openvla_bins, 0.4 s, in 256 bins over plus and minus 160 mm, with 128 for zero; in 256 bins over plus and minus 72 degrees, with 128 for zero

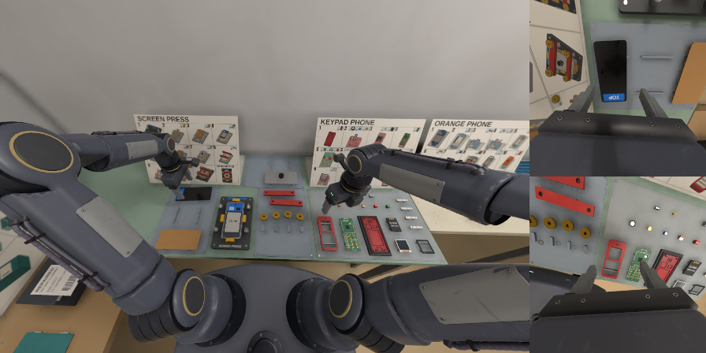R 240 99 587, 0 62 79, 95 -24 19, 79. L -320 41 712, 1 63 78, -10 78 -62, 82. Base. Camera 664, 0 -62 -79

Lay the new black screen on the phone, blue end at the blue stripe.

128 128 128 128 128 128 183 118 135 147 128 122 120 189 128 128 128
